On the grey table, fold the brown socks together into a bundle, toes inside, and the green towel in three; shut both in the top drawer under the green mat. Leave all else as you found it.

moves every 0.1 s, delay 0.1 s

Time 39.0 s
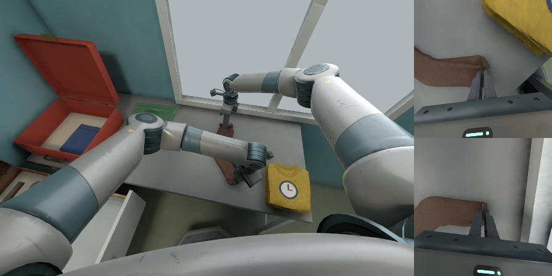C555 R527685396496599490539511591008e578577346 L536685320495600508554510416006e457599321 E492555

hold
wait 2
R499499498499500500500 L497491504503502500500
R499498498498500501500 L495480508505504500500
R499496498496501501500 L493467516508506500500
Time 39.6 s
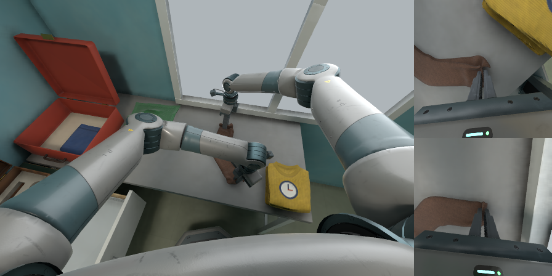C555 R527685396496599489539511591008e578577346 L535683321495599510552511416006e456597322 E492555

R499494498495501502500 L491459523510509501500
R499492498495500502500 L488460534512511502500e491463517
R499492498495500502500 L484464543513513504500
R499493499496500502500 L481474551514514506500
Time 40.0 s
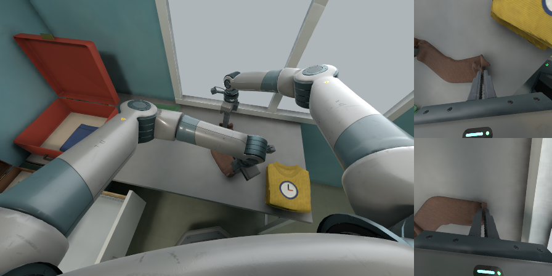C555 R527683396494599485539516590008e578577346 L533673328495598521544521413006e454590325 E492555

R499494499496500502500 L480484554513514507500
L481499551511512507500
L483511547509511506500
L484521542508509505500e495501500
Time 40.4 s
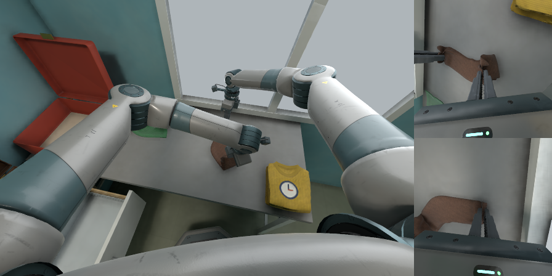C555 R527682396492598481539521590008e577578346 L527668344492594534530535411005e451580329 E492555

L485525539507508504500e496504499
L487525535506507503500
L489522529505506503514
L492514521
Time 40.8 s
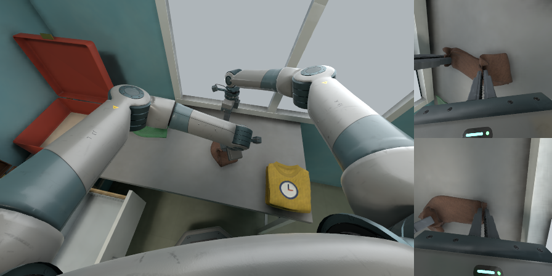C555 R527682396492598481539521590008e576578346 L522677358491590542519543412005e450582328 E492555

L495506514502502501530
L496500511
L496496513
L495493519
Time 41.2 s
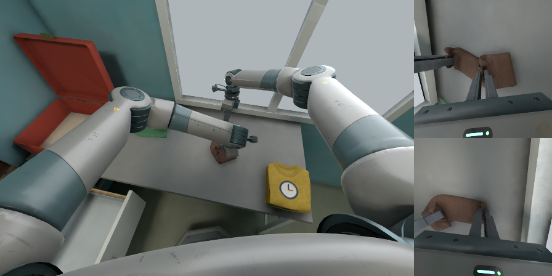C555 R527682396492598481539521590008e576578346 L521679363491590543517544412036e450582328 E492555

L494489523
L495477519
L495463510e490475507
L486456491497500499500e478468509
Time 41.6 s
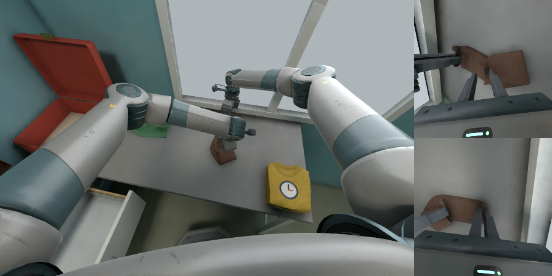C555 R527682396492598481539521590008e576578346 L519673369491590543517544412035e448578329 E492555

L474457473493500499508
L458466456489500498500
L447475446486500497500
L440482440484500497500
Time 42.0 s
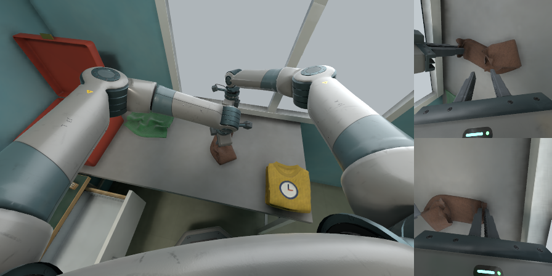C555 R526682396492598481539521590008e576578346 L511662361493593537518538409043e439570331 E492555

L438485437483500497509e427489490
L437487435482500497500e429489486
L438487435482500497505e429489482
L440487438483500498500e431490479
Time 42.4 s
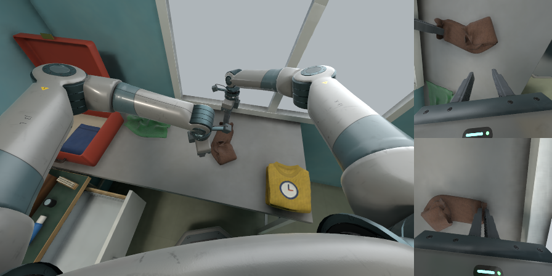C555 R527682396492598481539521590008e577578346 L490657340497598518519518404057e412566328 E492555

L444488442484500498500e437491477
L454490451487500498500
L465492462490500499500
L478495476493500499500
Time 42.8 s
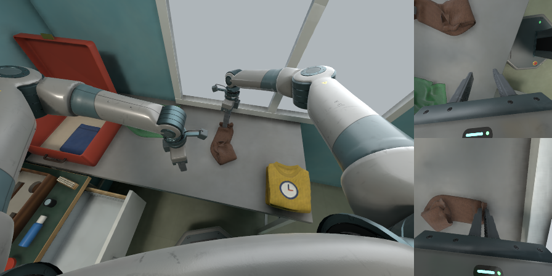C555 R527682396492598481539521590008e577578346 L475654324500600504519504402057e394563321 E492555

hold
hold
hold
hold
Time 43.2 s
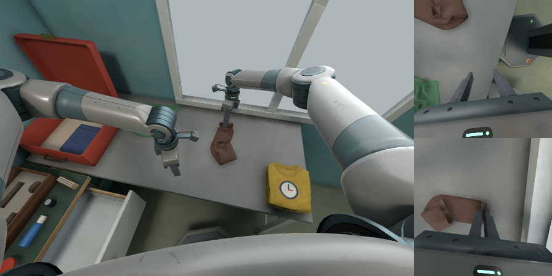C555 R527682396492598481539521590008e577578346 L472653321500600500519500402057e391563319 E492555

R499489494498499498500 L496500499500499501500
R498480488496498497500 L491500500
R496470481495496495500 L485500502500497500500
R495465475494494495500 L480500503500496500500
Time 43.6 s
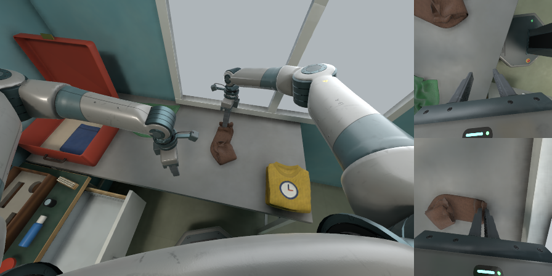C555 R526678393495597478538523590008e577575346 L470654321499600500520500402057e389563318 E492555

R493466467494493496500e503477505 L475501504500495500500
R493471460495492497500 L470502505500494500500
R492477455497492499500 L466502506500494500500
R492483452498492501500 L462502507500493500500
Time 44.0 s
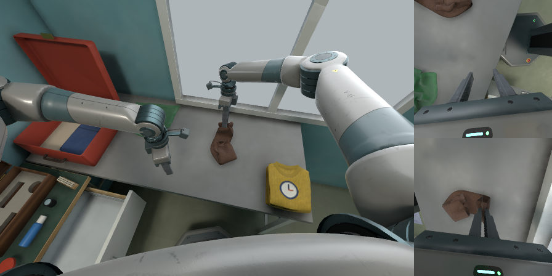C555 R524668382500596473531526591008e581567347 L462654323500600500526500403057e381562313 E492555

R492491452499492502500 L459502508500493500500
R492498453499493502500 L458502508500492500500e469494475
R493506457499494502500 L457503508500492500500
R493513460499495502500e505506498 L458503508500492500500
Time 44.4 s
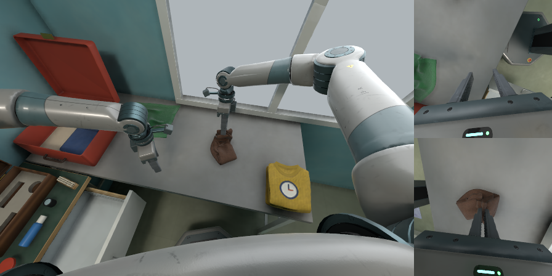C555 R521667368501596473524526594008e587565347 L449655326500600500534500406057e371561305 E492555

R494519464499495502500 L457503508500492501500
R494521466 L457502508501492501500
R495520469500496501500 L458502508501492501500
R496517473500497501512 L458502508500492500500
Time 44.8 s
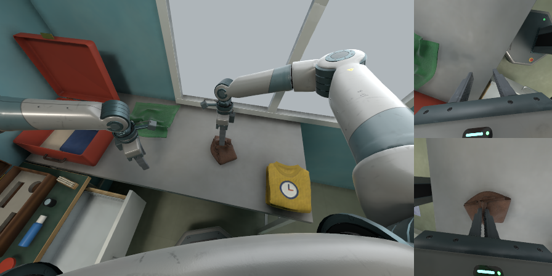C555 R520672359501596472519527594008e588567346 L437656328500600500541500409057e364560299 E492555

R497511480 L458502508500492500500
R499505485500499501524 L459502508500492500500e483496478
R500500487 L462502507500493500500e485496480
R501497485 L465502507500493501500e487495483
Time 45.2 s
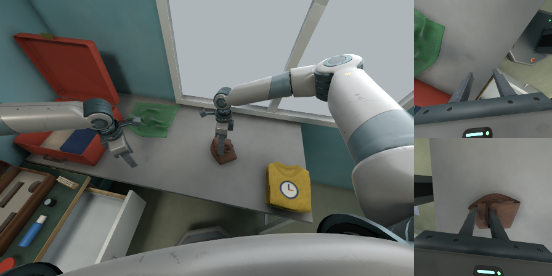C555 R519676352500596472517527595034e589570345 L422657332500600500549500413057e356558289 E492555

R501496480 L470502506500494501500
R501495474 L475501505500495501500
R501491468 L480500503500496500500
R500485467e506490500 L485500503501497500500
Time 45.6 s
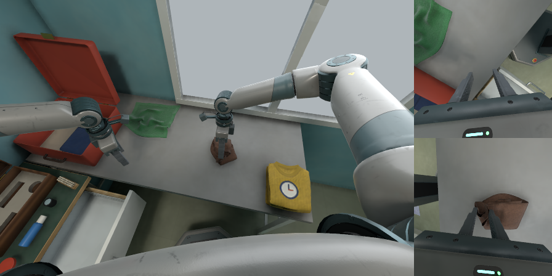C555 R519675346500596473517527595034e591569345 L414658333500600499554500416057e353558285 E492555

R497471475
R491459488501502499500
R473462507503508498500
R454472521505515498509
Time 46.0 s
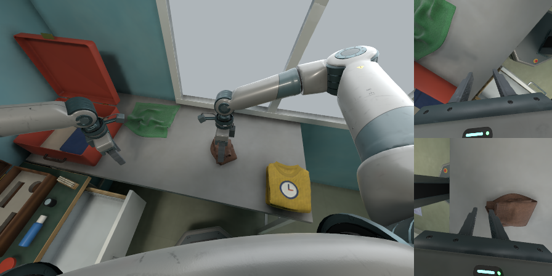C555 R516665340500597474519525595034e592563346 L411658334500600500556500417057e352558283 E492555

R437485531506520497500e443493514 L500499499
R429493536507522497500e433497513
R426497538508523497500 L500499499
R425498538509524497508
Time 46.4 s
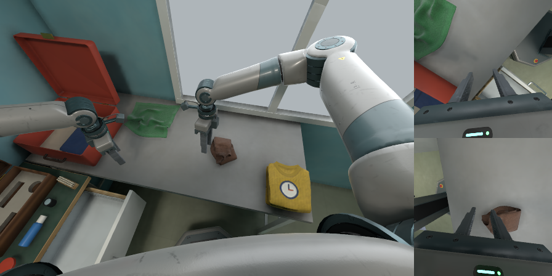C555 R499661349499598480538519591043e579561349 L411658334500600500556500417057e352558282 E492555

R426498538509524497500
R426499538510524497507
R426499539510524498500e418505493
R426500538510523498500
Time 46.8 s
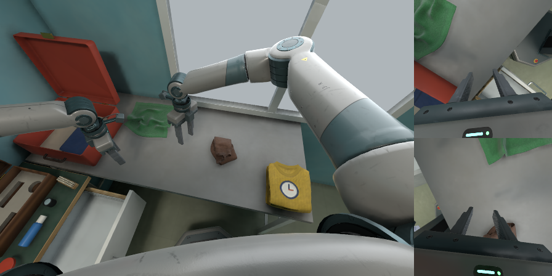C555 R472661363499600490563508577058e550562350 L411658334500600500556500417057e352558282 E492555

R432507537509521498500
R440516535508518498500
R455528530506512499500
R469537525504507500500
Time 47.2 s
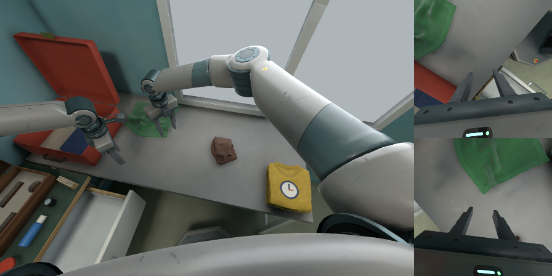C555 R454664373500600497577501564058e531565345 L411658334500600500556500417057e352557283 E492555

R481539519
R489534514
R495523509
hold
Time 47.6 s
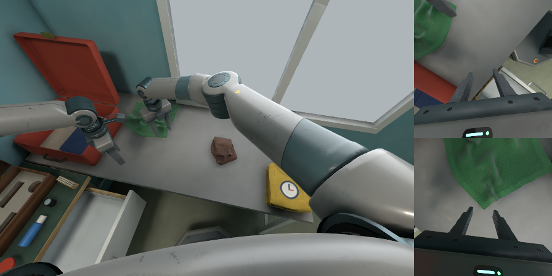C555 R446676380500600499580500561058e513578334 L412658334500600500556500417057e352557283 E492555

R502505501501500500500
hold
hold
hold
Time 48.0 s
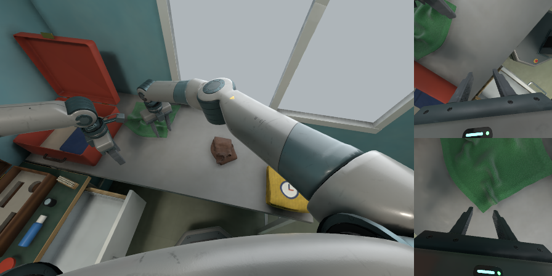C555 R446677380500600500580500561058e511580334 L411658334500600500556500417057e352558283 E492555

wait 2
R502498498
R503498497 L502498500
hold
R503498498
hold
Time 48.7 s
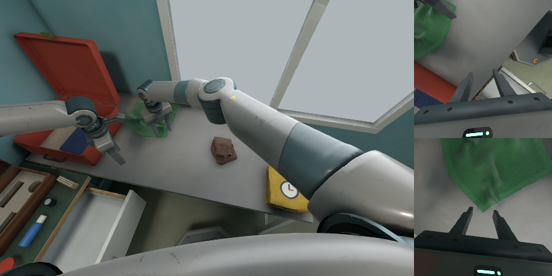C555 R447677380500600500579500561058e512579334 L412658334500600500556500417057e352557283 E492555

L501499499
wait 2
R503506499503500502500
R504514499504500503500e508505502
R504521499504500503500
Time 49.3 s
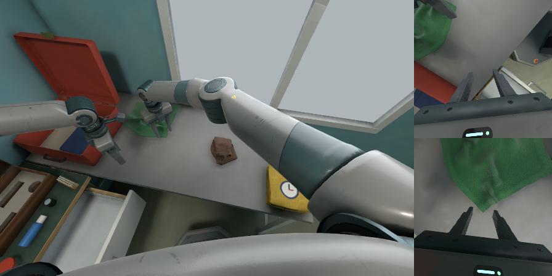C555 R447678380500600500579500561058e513579334 L412658334500600500556500417057e353557283 E492555

R503522499503500502489
R501517499
R500509500501500501488
R499502501
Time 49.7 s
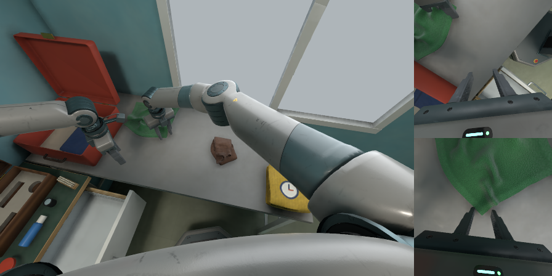C555 R447685380498600504580500561037e514583334 L412658334500600500556500417057e352558283 E492555

R500501502500500500490
R499501502
R499501503500500500490
R499501502500500500490
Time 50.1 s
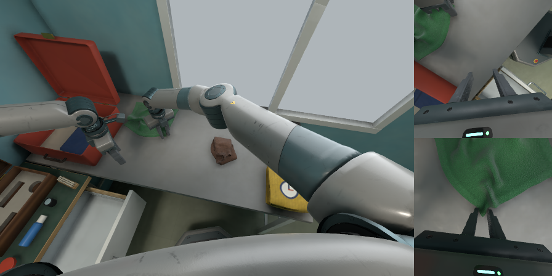C555 R446685382497600504580500561017e511584332 L412658334500600500556500417057e352558283 E492555

R500501502500500500492
R500501502500500500492
R500501502
hold
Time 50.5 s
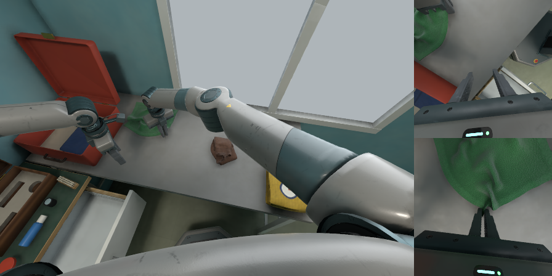C555 R445685383497600504579500561008e509585330 L412658334500600500556500417057e352558283 E492555

R501501500
R501501499500500500495
hold
hold
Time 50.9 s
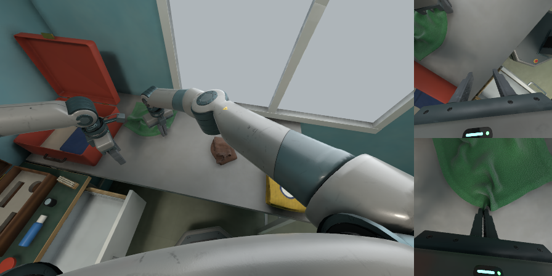C555 R445685384497600504579500561004e507585329 L412658335500600500556500417057e352558283 E492555

hold
hold
R505493493 L503500499
R508485488 L505502500
R514482478500501499500 L508503500
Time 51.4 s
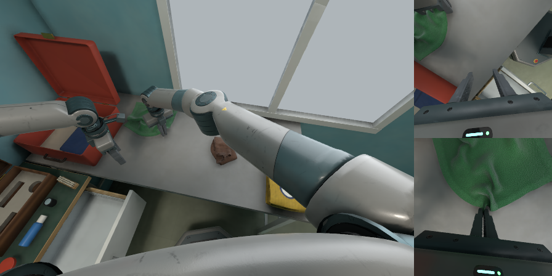C555 R445685383497600504579500561004e510584332 L412658334500600500556500417057e353558284 E492555

R520481468 L511504500
R526487458e546475528 L513505499
R530492451498501500500e545478523 L514507499
R531496447498502500500e540483518 L515510499
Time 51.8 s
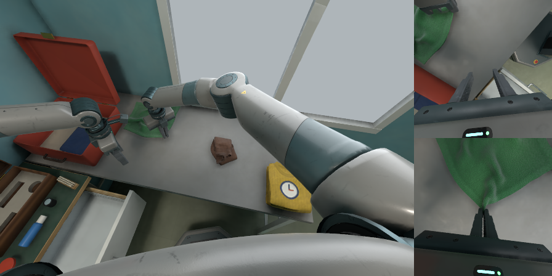C555 R450680374497600505580499560004e526575341 L415660334500600500556500417057e354559286 E492555

R532498445497502499500e535486514 L515513500
R532498445e530489511 L514515500
R532499445498502499500e527491509 L512517500
R532498446498502499500e525491508 L508517499
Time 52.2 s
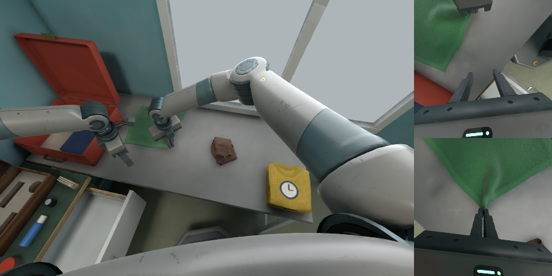C555 R460680357498600503581500559004e537571346 L419664335500600500556500417057e357562289 E492555

R532499446498502499500 L505518499
R532499446 L503517499
R532499446498502499500 L502516499
R532499446e517498503 L501514499
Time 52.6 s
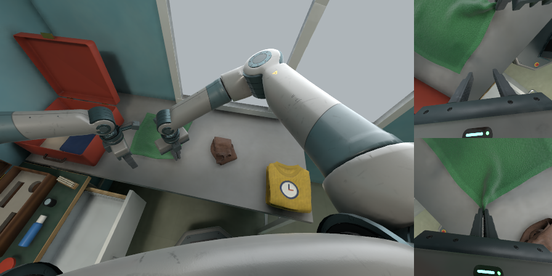C555 R470679341499600502582500557004e544568348 L420670335500600500556500417057e358566290 E492555

R531499447498502499500 L501512499500500500500
R528499452 L500510499
R523499460 L500509499
R516499473499501499500
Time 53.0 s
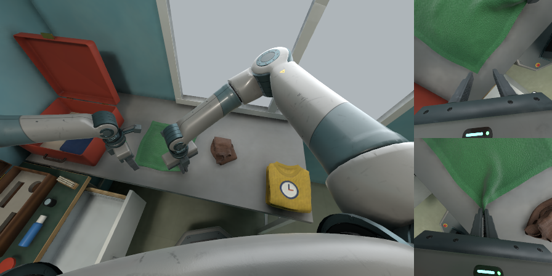C555 R479679325499600501583500556004e548568349 L420674335500600500556500417057e359568291 E492555

R510499485
hold
hold
hold
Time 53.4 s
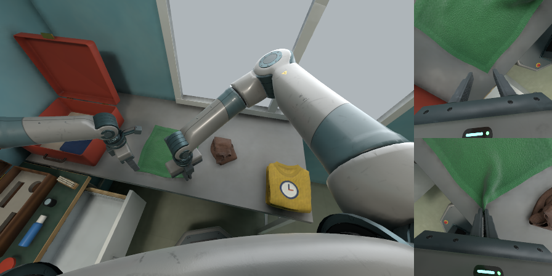C555 R482679320500600500583500555004e549569349 L420675335500600500556500417057e359568291 E492555

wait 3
R500500500
hold
R500500500
hold
hold
L503504495
L504510491
